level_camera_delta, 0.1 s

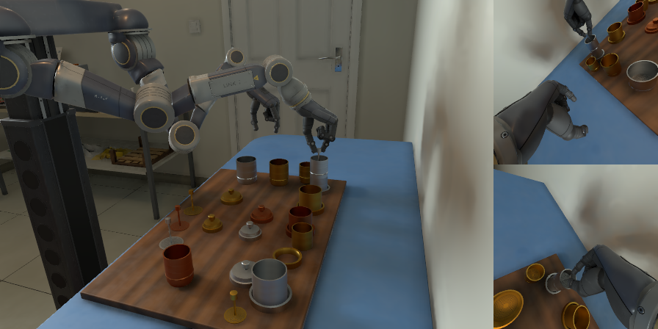R 174 317 918, 0 100 0, 99 0 16, 1, tips 16 35 124, 16 57 125, 6 44 68, -10 41 61, -22 40 55. L 46 325 1159, 0 100 0, -86 0 51, 37, tips 15 -11 125, 15 -83 125, 6 -43 74, -10 -40 66, -22 -39 60. Base. Camera 458, -2 36 93, 100 5 0

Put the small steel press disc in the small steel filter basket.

R501520500500500500499t501505499i501496499m500500500r500500501l501499500 L500500500500500500499t500500500i500500500r500500500l501500500 B500500500
